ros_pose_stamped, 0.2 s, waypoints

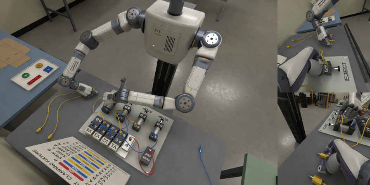R 417 -383 -11, -49 -2 -87, -3 100 -1, 17, tips 17 25 107, 17 70 107, 7 44 74, -10 40 66, -21 39 60. L 438 -188 59, -31 -15 -94, -41 91 -1, 0, tips 17 -38 123, 16 -60 125, 6 -45 62, -10 -43 56, -22 -42 51. Base. Camera 814 211 897, -51 -26 -82, -50 87 3
right_pose: {position: {x: 0.4174, y: -0.3834, z: -0.0110}, orientation: {x: 0.015, y: -0.967, z: 0.008, w: 0.255}}
right_gripper: {position: 0.0171}
right_thumb: {thumb_x: 0.0173, thumb_y: 0.0248, thumb_z: 0.1067}
right_index: {index_x: 0.0169, index_y: 0.0696, index_z: 0.1075}
right_middle: {middle_x: 0.0066, middle_y: 0.0441, middle_z: 0.0739}
right_ring: {ring_x: -0.0097, ring_y: 0.0403, ring_z: 0.0660}
right_little: {little_x: -0.0209, little_y: 0.0393, little_z: 0.0595}
left_pose: {position: {x: 0.4384, y: -0.1876, z: 0.0586}, orientation: {x: 0.203, y: -0.964, z: 0.042, w: 0.169}}
left_gripper: {position: 0.0000}
left_thumb: {thumb_x: 0.0168, thumb_y: -0.0378, thumb_z: 0.1231}
left_index: {index_x: 0.0163, index_y: -0.0599, index_z: 0.1250}
left_middle: {middle_x: 0.0065, middle_y: -0.0452, middle_z: 0.0625}
left_ring: {ring_x: -0.0105, ring_y: -0.0432, ring_z: 0.0556}
left_little: {little_x: -0.0220, little_y: -0.0416, little_z: 0.0510}
base: {forward: 0.0000, left: 0.0000, turn_left: 0.000}

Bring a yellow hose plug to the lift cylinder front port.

right_pose: {position: {x: 0.4183, y: -0.3844, z: -0.0114}, orientation: {x: 0.015, y: -0.966, z: 0.007, w: 0.256}}
right_gripper: {position: 0.0176}
right_thumb: {thumb_x: 0.0166, thumb_y: 0.0247, thumb_z: 0.1065}
right_index: {index_x: 0.0169, index_y: 0.0686, index_z: 0.1075}
right_ring: {ring_x: -0.0098, ring_y: 0.0404, ring_z: 0.0662}
right_little: {little_x: -0.0215, little_y: 0.0389, little_z: 0.0598}
left_pose: {position: {x: 0.4384, y: -0.1840, z: 0.0408}, orientation: {x: 0.204, y: -0.963, z: 0.037, w: 0.171}}
left_thumb: {thumb_x: 0.0187, thumb_y: -0.0642, thumb_z: 0.1107}
left_index: {index_x: 0.0209, index_y: -0.0313, index_z: 0.1111}
left_middle: {middle_x: 0.0065, middle_y: -0.0452, middle_z: 0.0624}
left_ring: {ring_x: -0.0102, ring_y: -0.0427, ring_z: 0.0557}
left_little: {little_x: -0.0213, little_y: -0.0409, little_z: 0.0512}
base: {forward: 0.0000, left: 0.0001, turn_left: 0.001}
